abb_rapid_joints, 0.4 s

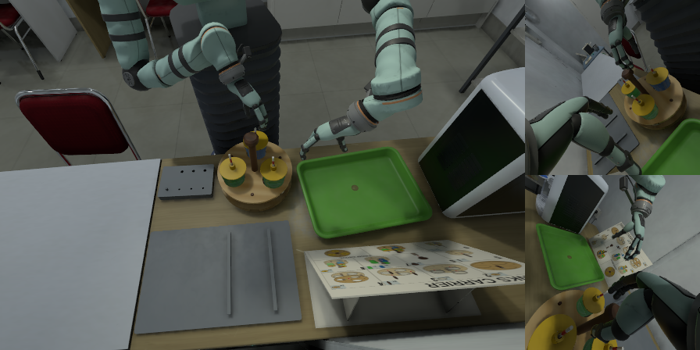R joints 13 14 -45 123 29 -105 69, 348 -22 250, 6 4 -100, 95 30 7, 53, tips 12 7 104, 20 73 106, 5 72 105. L joints 62 29 -54 53 128 -89 -53, 525 93 267, 0 0 -100, 23 97 0, 81, tips 13 10 103, 17 -88 105, 3 -90 106. Torso joints 395. Base. Camera 829 -149 756, -51 14 -85, 33 94 -4
T_ROB_R: MoveAbsJ [13.2,13.9,-45.1,123.2,29.5,-104.8,69.0], vmax, fine, tool0;
T_ROB_R: g_MoveTo 53.4;
T_ROB_R: Set_thumb [12.3,6.6,104.4];
T_ROB_R: Set_index [20.5,72.7,105.5];
T_ROB_R: Set_middle [5.5,72.4,105.1];
T_ROB_L: MoveAbsJ [61.8,28.6,-54.1,53.2,127.5,-89.4,-52.6], vmax, fine, tool0;
T_ROB_L: g_MoveTo 80.6;
T_ROB_L: Set_thumb [12.6,10.1,102.9];
T_ROB_L: Set_index [17.5,-87.8,104.7];
T_ROB_L: Set_middle [3.2,-89.5,105.5];
Set_torso [395.1];
Set_base [0.0,0.0,0.0];

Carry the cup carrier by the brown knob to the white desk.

T_ROB_R: MoveAbsJ [17.7,13.1,-40.3,117.9,34.5,-111.5,74.9], vmax, fine, tool0;
T_ROB_R: g_MoveTo 56.4;
T_ROB_R: Set_thumb [12.4,4.8,104.3];
T_ROB_R: Set_index [20.4,74.0,105.4];
T_ROB_R: Set_middle [5.5,73.2,105.0];
T_ROB_L: MoveAbsJ [61.7,28.8,-54.2,53.7,127.5,-89.2,-52.5], vmax, fine, tool0;
T_ROB_L: Set_thumb [12.7,10.0,102.9];
T_ROB_L: Set_index [17.4,-88.9,104.6];
T_ROB_L: Set_middle [3.3,-90.1,105.6];
